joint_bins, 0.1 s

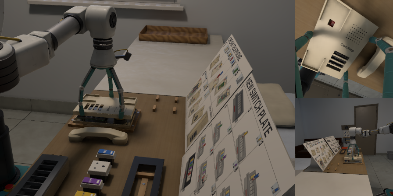R joints 85 39 -77 122 84 -101 170, 530 -102 834, 0 -2 -100, 2 -100 2, 152, tips 0 -94 199, 63 44 203, -63 44 203. Torso joints 247. Camera 809 -1050 1295, -13 91 -40, 99 15 2

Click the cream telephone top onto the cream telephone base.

128 128 128 128 128 129 128 200 128 128 128 128 128 128 128 128 128 128
